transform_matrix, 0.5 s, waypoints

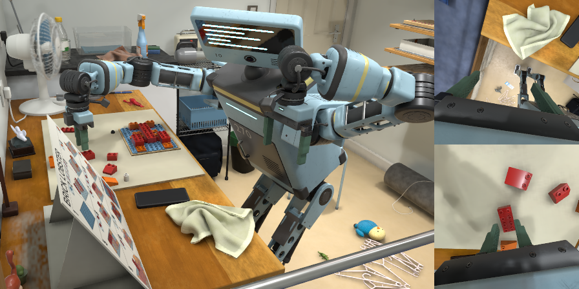R 649 -209 64, 0 0 -100, -9 100 0, 33. L 334 385 227, 0 0 -100, 0 -100 0, 110. Base. Camera 973 1023 645, -52 -74 -42, -83 55 5
right matrix: -0.996 -0.088 -0.004 0.649 -0.088 0.996 0.000 -0.209 0.004 0.001 -1.000 0.064; gripper: 0.033
left matrix: 1.000 0.000 0.000 0.334 0.000 -1.000 0.000 0.385 0.000 0.000 -1.000 0.227; gripper: 0.110
base: 0.000 0.000 0.000

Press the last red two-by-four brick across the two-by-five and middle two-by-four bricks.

right matrix: -0.996 -0.091 0.001 0.649 -0.091 0.996 0.000 -0.209 -0.001 -0.001 -1.000 0.055
left matrix: 1.000 0.000 0.001 0.333 0.000 -1.000 0.000 0.384 0.001 0.000 -1.000 0.228
base: 0.000 0.000 0.001
